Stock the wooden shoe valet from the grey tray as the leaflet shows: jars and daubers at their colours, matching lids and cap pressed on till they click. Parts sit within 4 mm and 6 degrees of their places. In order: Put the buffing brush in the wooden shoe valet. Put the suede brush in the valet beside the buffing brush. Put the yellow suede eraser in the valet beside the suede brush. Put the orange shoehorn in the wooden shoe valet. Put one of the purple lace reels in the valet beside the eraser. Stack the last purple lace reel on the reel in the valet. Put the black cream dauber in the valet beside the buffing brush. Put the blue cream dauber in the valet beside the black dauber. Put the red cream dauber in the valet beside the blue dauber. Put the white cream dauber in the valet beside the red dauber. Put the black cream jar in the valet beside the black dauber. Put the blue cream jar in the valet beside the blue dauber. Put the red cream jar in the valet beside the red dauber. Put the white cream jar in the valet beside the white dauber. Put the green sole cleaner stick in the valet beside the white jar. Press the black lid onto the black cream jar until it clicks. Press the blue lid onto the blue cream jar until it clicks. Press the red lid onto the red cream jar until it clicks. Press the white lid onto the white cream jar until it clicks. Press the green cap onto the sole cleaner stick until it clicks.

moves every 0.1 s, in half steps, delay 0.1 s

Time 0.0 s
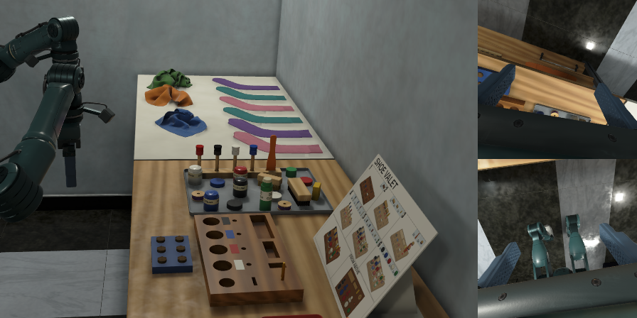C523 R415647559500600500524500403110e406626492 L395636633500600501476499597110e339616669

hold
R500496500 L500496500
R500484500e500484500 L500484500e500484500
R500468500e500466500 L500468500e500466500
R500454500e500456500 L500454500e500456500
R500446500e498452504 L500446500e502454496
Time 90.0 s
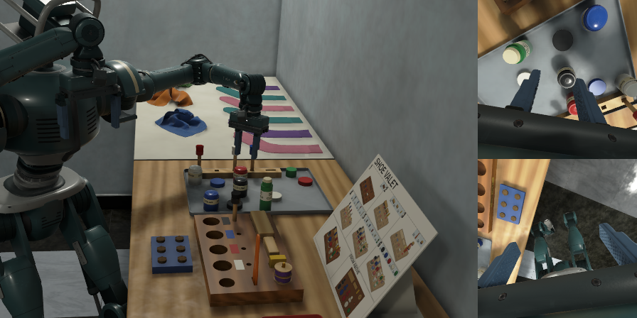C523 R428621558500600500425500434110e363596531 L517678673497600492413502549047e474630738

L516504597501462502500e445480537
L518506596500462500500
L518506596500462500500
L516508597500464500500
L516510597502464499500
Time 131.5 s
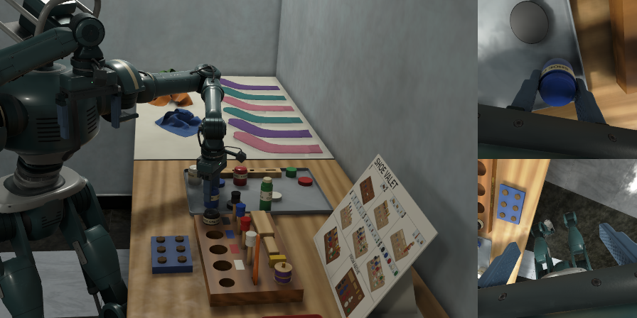C523 R428621558500600500425500434110e363595531 L492705656501600500462500408045e483636730

L504432438
L506448419500498500500e551502424
L506466406e553496410
L508480403e545500403
L507490401
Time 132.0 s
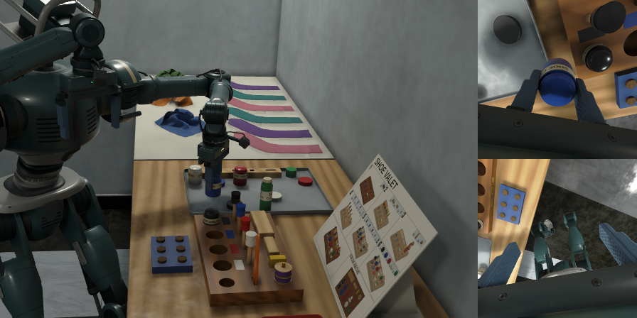C523 R428621558500600500425500434110e363595531 L493689638501600500462500407045e493636714

L507500401498498501500
L507510401
L506522406
L505538425499500498500
L504550445
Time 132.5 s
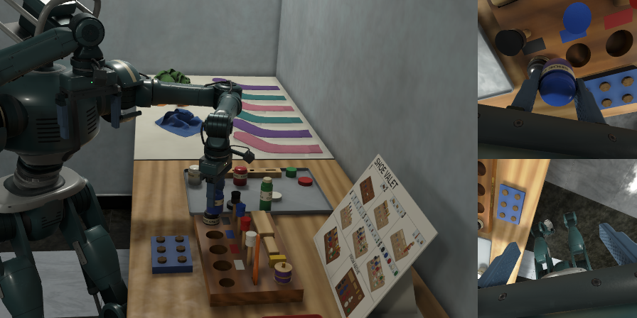C523 R428621558500600500425500434110e363595531 L495690612500600500463500407045e500639688

L503550470
L501540492
L500524500
hold
hold
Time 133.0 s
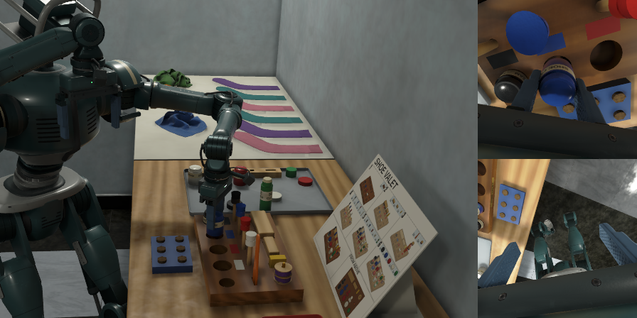C523 R428621558500600500425500434110e363595531 L496700605500600499463500407045e500643680

hold
L501502502500498500500
L501506502
L500510500
L500514500
L500518500
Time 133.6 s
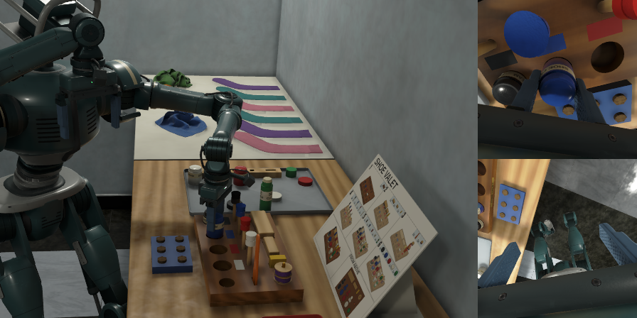C523 R428621558500600500425500434110e363595531 L496702605500600499464500407045e500644681

L500520500
L500522500
L498522501
L498514501
hold
